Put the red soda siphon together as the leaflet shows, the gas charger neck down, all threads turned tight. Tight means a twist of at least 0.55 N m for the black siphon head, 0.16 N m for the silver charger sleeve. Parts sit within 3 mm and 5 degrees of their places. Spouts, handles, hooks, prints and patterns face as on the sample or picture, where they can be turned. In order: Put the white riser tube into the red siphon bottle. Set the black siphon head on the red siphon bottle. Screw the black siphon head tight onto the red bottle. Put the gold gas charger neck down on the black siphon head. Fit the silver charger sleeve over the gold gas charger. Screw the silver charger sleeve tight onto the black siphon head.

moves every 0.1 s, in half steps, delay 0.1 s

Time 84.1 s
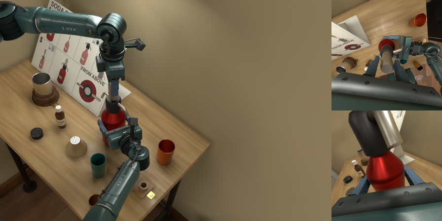C548 R480713420452524585587500549083e476685306 L482670417500600499550500413041e409628431

L500500500500388500500
L498500499498390499500
L500500500498396499500
L500500500500432500500
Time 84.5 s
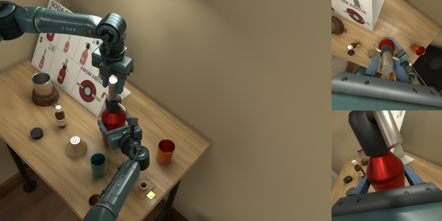C548 R480713420452524585587500549083e476685306 L482670417500600499597499475041e409628431

hold
L498500499500496500500
hold
L500500500
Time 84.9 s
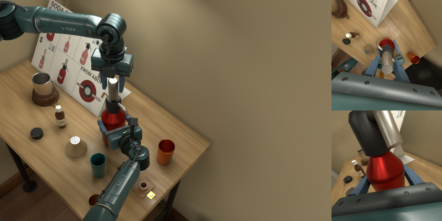C548 R480713420452524585587500549083e476685306 L482670417500600500599500486041e409628431

L500500500500500500478
L500500500
hold
hold
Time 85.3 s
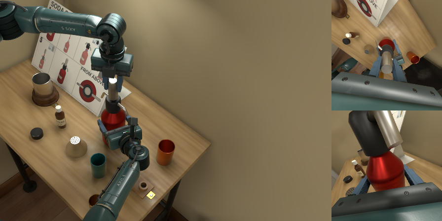C548 R480712420452524585587500549083e476685306 L482670417500600500599500486029e409628431

hold
hold
L500500500500522500500
L500502500500560500500
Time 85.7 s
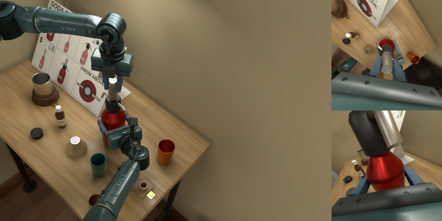C548 R480712420452524585587500549083e476685306 L482670417500600499598500481029e409628431

L500504500502586501500
L500504500502594501500
L499504502502598501500
L499504502502598501500
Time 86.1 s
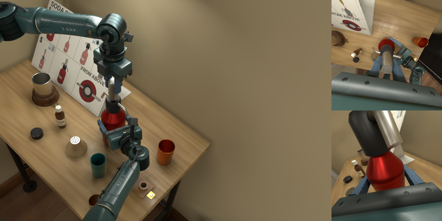C548 R480712420453524585587500549083e476685306 L482670417500600499566500425029e410629431

L499506502502598501500
L500504500502594501500
L499504502503596499500
L499504502501598498500
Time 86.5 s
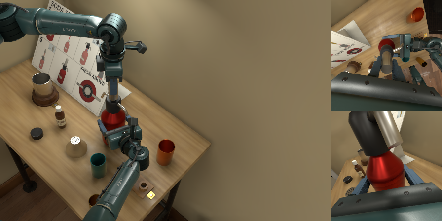C548 R480712420453524585587500549083e476685306 L482671417500600499501499400029e410629431

L499504502502598501500
L500504500502598501500
L500502500503596499500
L499502502503596499500
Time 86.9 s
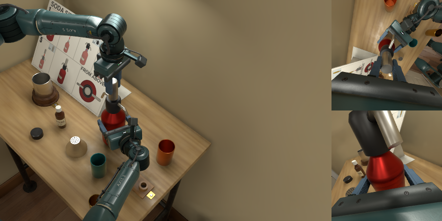C548 R480712420453524585587500549083e476685306 L482671417500600499429500430029e410630431

L499504502503598499500
L501504503502596501500
L502504501502596501500
L500504500501596498500
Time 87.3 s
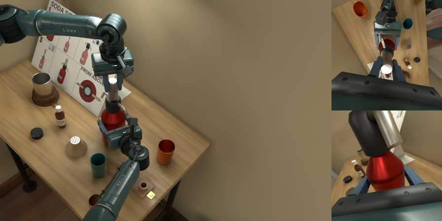C548 R480712420453524585587500549083e476685306 L482671417500600499401500485029e410631431

L500504500501596498500
L500502500503596499500
L502502501503598499500
L500504500500598500500
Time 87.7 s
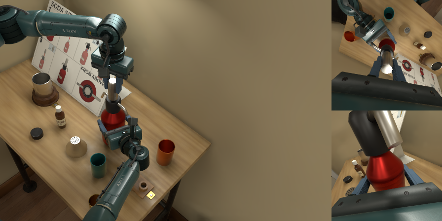C548 R480712420453524585587500549083e476685306 L482671417500600500415500552029e410631431

L499502502500598500500
L500502500503596499500
L500504500503596499500
L500504500502584501500
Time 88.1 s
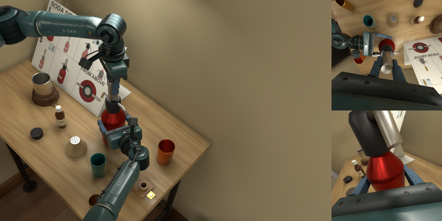C548 R480712420453524585587500549083e476685306 L482671417500600499469501595029e410632431

L502504501500550500500
L501504503500516500500
hold
L500502500
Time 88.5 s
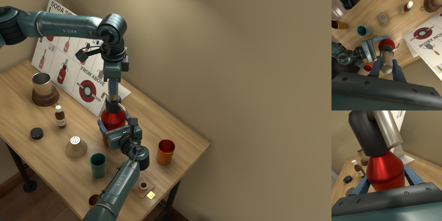C548 R480712420453524585587500549083e476685306 L482671417500600499492501600029e410632431

L500500500500500500500
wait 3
L500500500500500500512
hold
hold
L500500500
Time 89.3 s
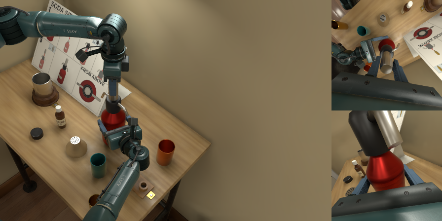C548 R480712420452524585587500549083e476685306 L482671417500600499492501600041e410632431

hold
hold
L500502500501454498500
L500502500501408498500
L500502500500390500500
